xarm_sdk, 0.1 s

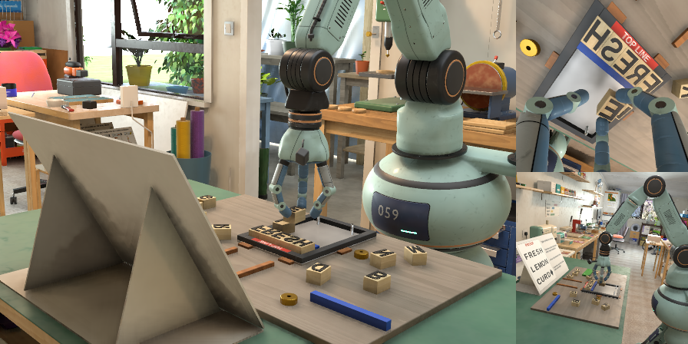R 396 -4 77, 0 0 -100, 16 -99 0, 40, tips 0 -28 146, 25 14 147, -24 14 147. Base. Camera 1264 735 412, -69 -68 -23, -70 71 2
arm.set_servo_cartesian([395.7, -3.9, 76.6, 179.9, -0.2, 9.1])
arm.set_gripper_position(241)
arm.move_thumb(0.0, -27.6, 146.3)
arm.move_index(25.0, 14.1, 147.0)
arm.move_middle(-24.1, 14.3, 146.9)
base.move(0.0, 0.0, 0.0)

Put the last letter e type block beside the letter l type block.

arm.set_servo_cartesian([390.6, -6.9, 72.6, 179.9, -0.2, -0.4])
arm.set_gripper_position(151)
arm.move_thumb(0.0, -27.9, 146.4)
arm.move_index(21.4, 13.3, 146.1)
arm.move_middle(-21.5, 14.0, 146.2)
